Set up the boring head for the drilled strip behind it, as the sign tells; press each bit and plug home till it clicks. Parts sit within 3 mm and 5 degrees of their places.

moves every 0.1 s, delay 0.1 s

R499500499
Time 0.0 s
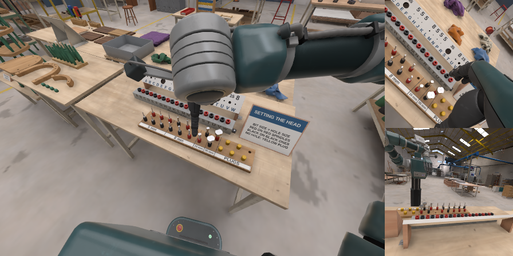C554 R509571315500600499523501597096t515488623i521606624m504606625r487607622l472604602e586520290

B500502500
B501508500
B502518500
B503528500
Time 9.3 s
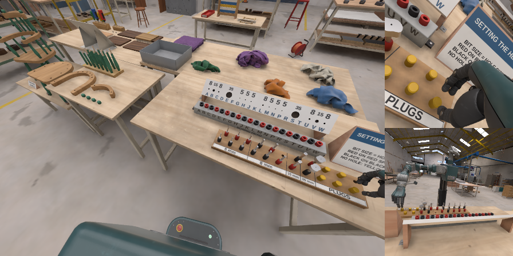C553 R663638283500600500544500590024t515528624i524566626m506567625r490540566l479539560e619558191

R498517499t500504500i500494500m500495500
R498510500t500504500i500494500m500495500
R498504500t500499500i500500499m500495500
Rm500495500
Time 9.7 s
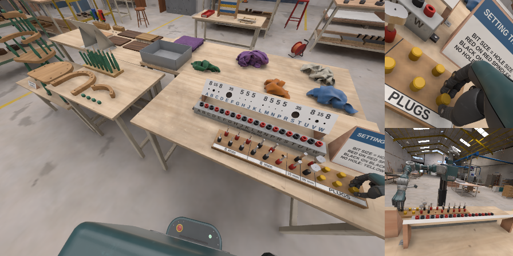C553 R663645283500600500544500590016t515530625i524561626m506561625r490540566l479539560e621558195

Rm500495500
Rm500498500
Rt500509498i499497500m500499499r500500499l500500499
Rt501513497i499496499m500498498r500500497l500500497
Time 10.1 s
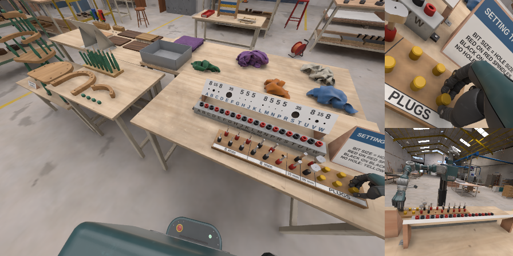C553 R663645283500600500544500590016t515528625i524562625m506557625r490540566l479539560e621558195

Rl501500497
Rt501511497i499494498m499495498r500500497
Rt501513496i499492498m499494497r500500497l501501498
Rl500500498
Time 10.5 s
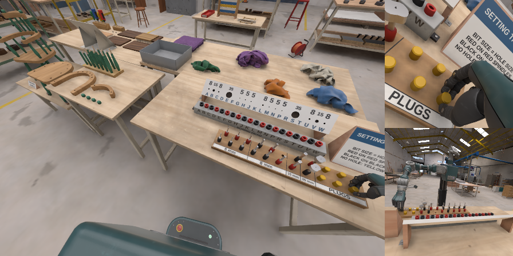C553 R663645283500600500544500590013t515532624i523562625m506558625r490540563l479539557e621558195

Rt501514496i499491498m500494498r500500497l500500498
R498497499r500500497l500500498
R498494499l500501498
R498490499
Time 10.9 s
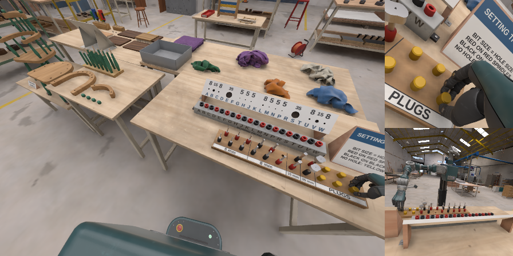C553 R663645283500600500544500590012t515532624i524561626m506557625r490540559l479540554e621558195

R498487500t502514496i498492497r500501498l500501498
R498481500e497505494
R497474501
R492467506r499501499l500501499
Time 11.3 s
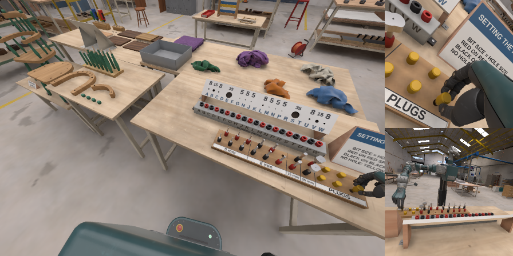C553 R663639283500600500544500590012t515532624i523561625m506557625r491541557l478541552e620559192

R485462513
R476464523500501501500
R468471532r500502499
R463481538
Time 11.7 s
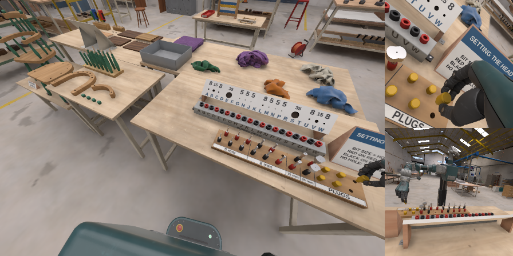C553 R657625290500600500545500590012t515532624i523561625m506557625r490541556l478542551e619559191

R460489541
R459495541
R459499541
R459500541
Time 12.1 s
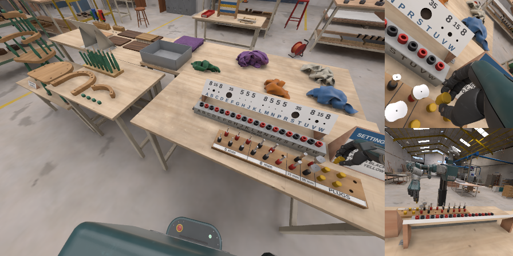C553 R641621306499600500545500590012t515532624i523561625m506557625r490543556l478542551e623557201

R458500541
R458499541501501500500
R459499541
R459500541
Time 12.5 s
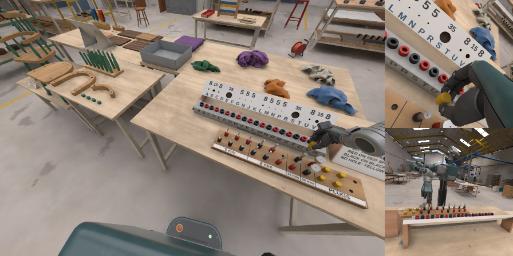C553 R627621321499600500545500589012t515532624i523561625m506557625r490543556l478542551e627556218

R459500540
R458500540
R459499540
R459500540
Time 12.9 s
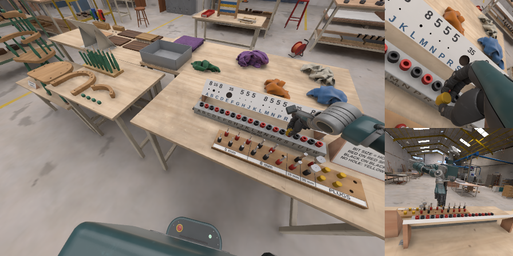C553 R609622340499600500545500589012t515532624i523561625m506557625r490543556l478542551e626555238

R459500540501501500500
R459501540
R459502540
R462504536
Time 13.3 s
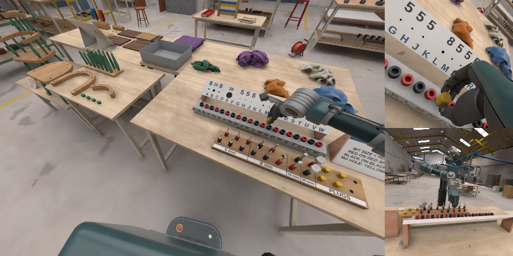C553 R593622357500600500546500589012t515532624i523561625m506557625r490543556l478542551e621557259

R468507530t501513496i499491497m500496498
R478509520500501500500e481486530
R487509511e487485520
R495505505t501514496i498490497m500495498e493492510
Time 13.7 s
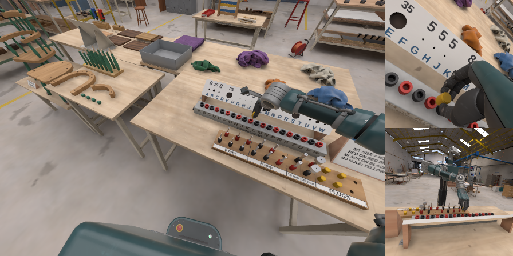C554 R582626368500600500547500588012t515532624i524561625m506557625r490543556l478542551e612557274

Rt502515495i498490496m499494497
R499500500
hold
hold
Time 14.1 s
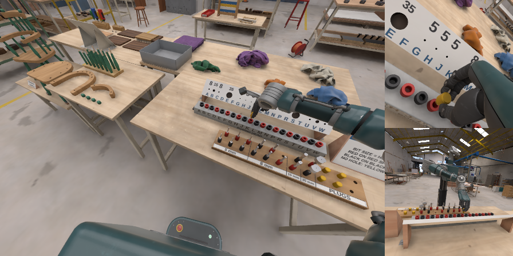C554 R582627369500600500547500588012t514532624i524561625m506557624r490543556l478542551e610555277

R499500498501500500500t502518494i498489496m500494497
R500502497502500500500t503520494i498488496m500493497
R501504496503500500500t503520493i498487495
R501505497503500500500
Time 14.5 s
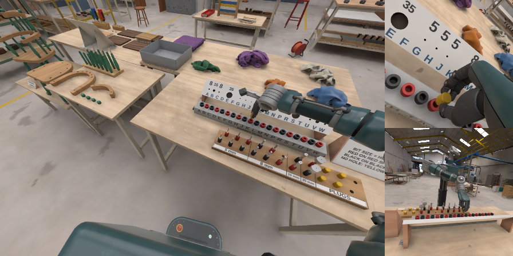C554 R582628368499600502547499588011t514533624i524561625m506557624r490543556l478542551e611555276

R501505497
R500505498
R499505499
R498505499
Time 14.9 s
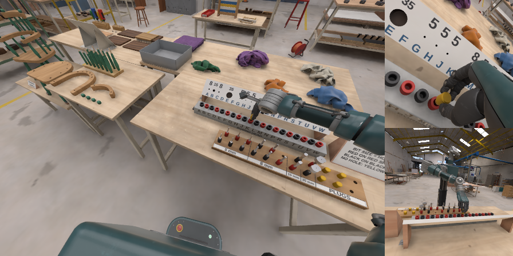C554 R583630368499600504547497588011t514533624i525561625m506556624r490543556l478542551e612557275

R498505499
R499505499
R499505499
R499506500t504521493i497486495m500492497
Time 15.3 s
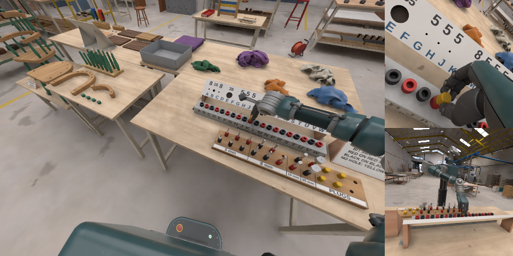C554 R582632368499600504547497588011t514533624i525561625m506556624r490543556l478542551e612558275

R499506500
R499505499
R498505499t504522492
R498508499t504525491i496484494m500491496
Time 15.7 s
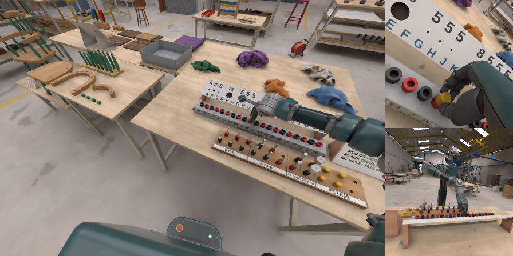C553 R583634368499600504547497588011t514533624i524560625m506556625r490543556l478542551e611559276

R498510499t504528489i496483493m500490495
R498512499t505529488i497482493m499489495
R498514499
R498516499t504530487i497486495m499488494
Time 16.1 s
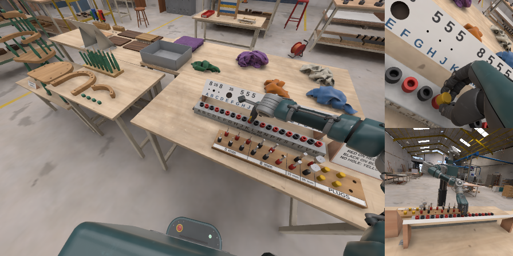C553 R583635369500600505547496588010t514533624i524560625m506555624r490543556l478542551e611560277

hold
R499516499
R499501501499500500500
hold
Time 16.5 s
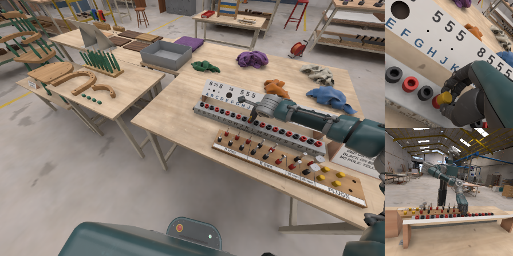C553 R583635370499600505547496588009t514533624i523561625m505554624r490543556l478542551e611561278

hold
hold
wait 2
R498500499t503519494i499491497m500494497
R498498499t500503499i500498499m500499499
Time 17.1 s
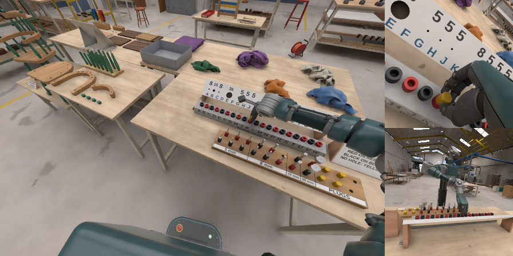C553 R583635369499600504547497588009t513533624i523560625m505554624r490543556l478542551e611560277

R498498500t500499500i500501500m500501500
Rt500499500i499501500m500501500
R498496499t500499500i499502500m500502500
R498494498t500499500i500503500m500503500
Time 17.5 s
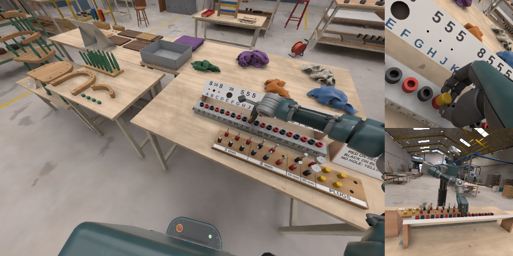C554 R582634368499600504547497588014t513530624i523562625m505556624r490543556l478542551e611560276

R498489497t501494500i500507500m500511500r500498502l500499502
R499485493500499500500t502489500i501511500m501518500r500499504l500499503
R501483484499496500500t502492500i500508500r500497505l501498506
R502484474499494499500m501507500r500499506l500499504
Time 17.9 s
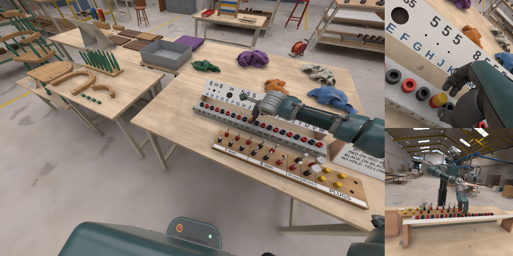C554 R582630366499600504546497589033t514523624i523571625m505570625r490542559l478541553e612558274

R504489464499492499500r500500504l500500503e519491469
R505493457499491499500r500500504l500500502e520493464
R506498453498491500500r500500502e519497460
R505501454498492500500m501499501r500500502e518500458
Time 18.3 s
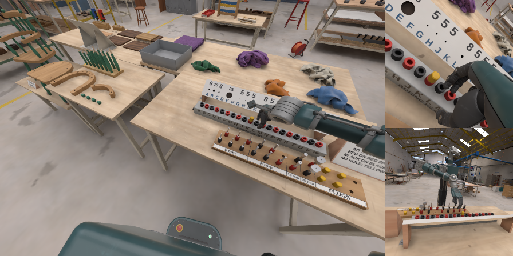C554 R584626351500600503536497593038t515520624i523573625m506574625r490540564l478540558e619555262

R504502459499492500500i501500500l501500501e513501463
R502502467499492499500r500500501e510500468
R501502477498491499500
R501503486498492500500l500499501
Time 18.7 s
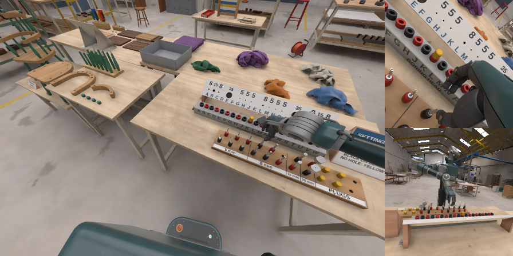C553 R586627338500600502526499596037t515520624i524573625m507573626r490541566l479540559e625555247

R500502493499495500500
hold
hold
hold
hold
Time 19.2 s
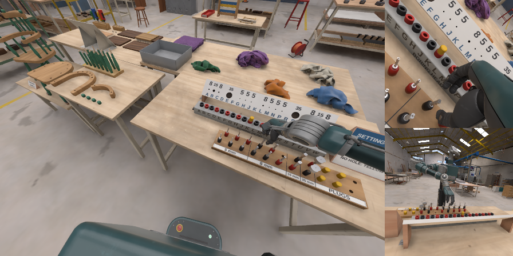C553 R586628334500600500519500598037t515520624i524573625m507573626r490540566l479539560e626555243

hold
R500500498
hold
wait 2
R498511499t500502500i500497500m500497500
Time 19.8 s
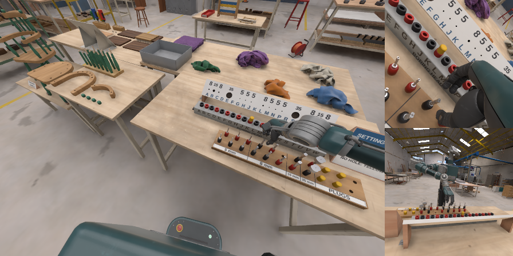C553 R586628333500600500519500598037t515520624i524573625m507573626r490540566l479539560e626555242

R497523499t500504500i500495500m500494500
R496532499t500504500
R497531500t500504500i500495500m500494500
R498527500t500503500i500495500m500494500
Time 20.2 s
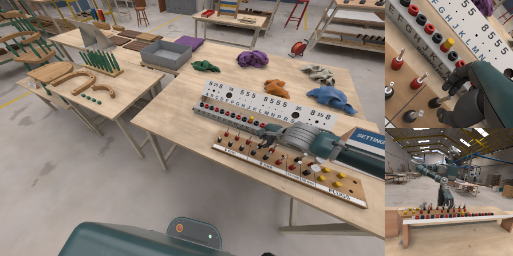C553 R586637333500600500519500598029t515524624i524568625m507567626r490540566l479539560e625558244

R499521500t500503500i500495500m500494500
R499513499t500504500i500495500m500494499
R499507499t500504500i500495500m500494499
Rt500504500i500495500m500494500
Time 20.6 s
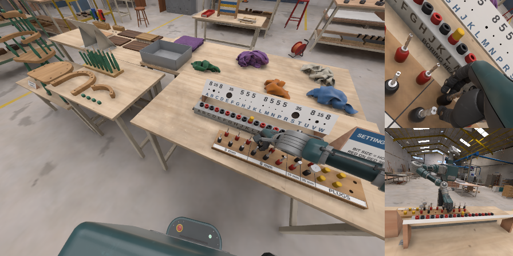C553 R586645333500600500519500598018t515528624i524562625m507560625r490540566l479539560e625562247

Rt500504500i500495500m499500500
Rt500499500i499494500m500501500
Rt500505499i499498499m500497498
R499500499t501512496i498495497m500492497r500500497l500501498
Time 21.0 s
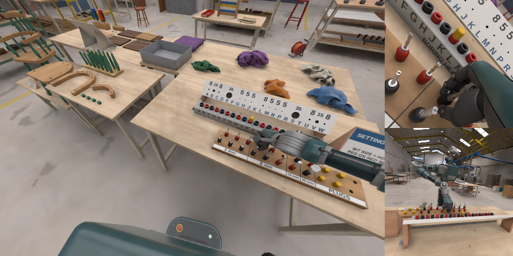C553 R586645334500600500519500598015t515529624i524558626m506559625r490540566l479539560e624562247

Rt502516495i498494497m499491497l501500497
Ri499493497m499493497r500500497l501501497
Rt501514496r500500497l501501498
Rm500493497r500500497l501500498
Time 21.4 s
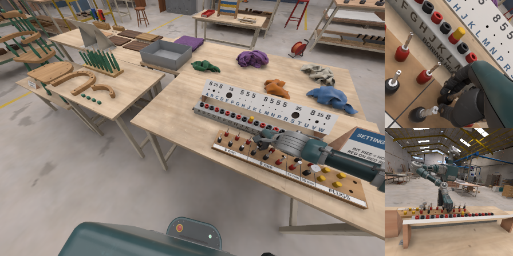C553 R586646333500600500519500598012t516531624i524559625m506557625r490540563l479540557e624562247

R499496499r500500497l500500498
R499493499e501494499
R498488499r500501497l500500498
R498484500
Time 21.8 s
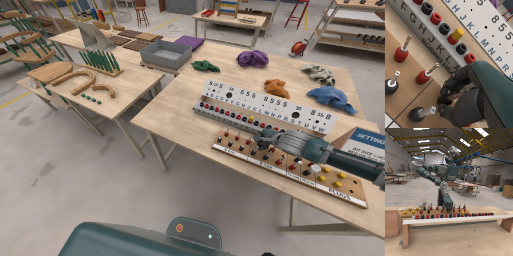C553 R586644333500600500519500598012t515531624i524558625m506557625r490540560l479540554e625561247

R499478504r500501498l500501498
R500474510t501517495i498492498m499492497r499501498l500501498
R501472523500504500500t501519494i498491497m499491496
R502473536500508500500t501520493i498490496m499490495r499501499l500501499
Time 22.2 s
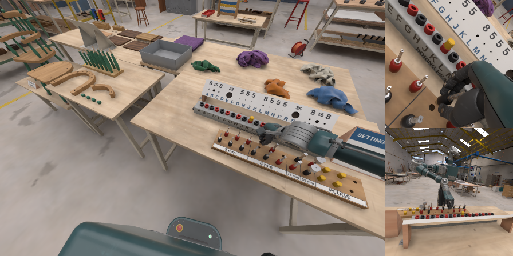C553 R586635336500600500519500598011t515531624i524558625m506557625r490542557l478541552e625558247

R503476547500510500500m500490495r500502499e487491539
R503481550500510500500e484491540
R503488546500511500500e482494539
R502495537500511500500
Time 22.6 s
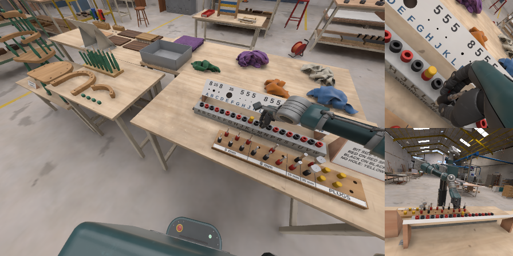C554 R588627355500600499532501595011t515532624i524558625m506557625r490543556l478542551e620554260

R501502524501511500500
R500506512501510500500
R500505504
hold
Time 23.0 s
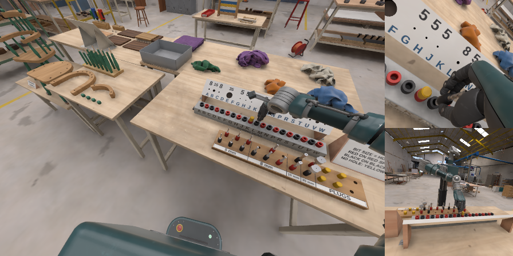C554 R589628364499600500546501589011t515532624i524558625m506557625r490543556l478542551e615555270

hold
hold
R498501499500500498500t502524491i497488496m499488494
R497502499500500495500t502525491
R497503499500500495500i497487495
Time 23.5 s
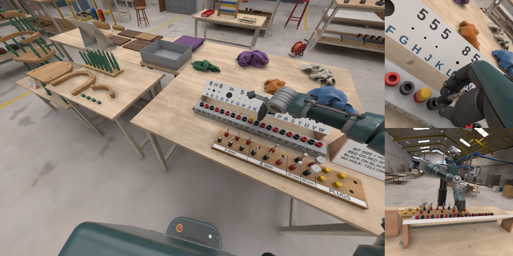C554 R589628365500600500546500589011t515532624i524558625m506557625r490543556l478542551e614556271

R498503499m500487494
R499504499
R499505499
R498506499
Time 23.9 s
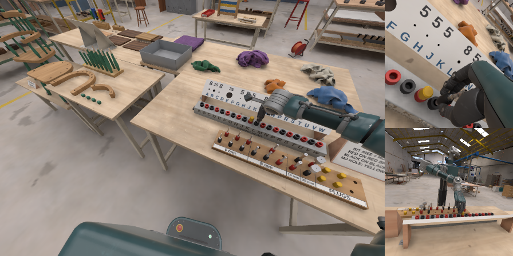C554 R589630365505600500546498589011t515532624i524558625m506557625r490543556l478542551e614556272

R498506499
R499506499
R499507499
R499508499
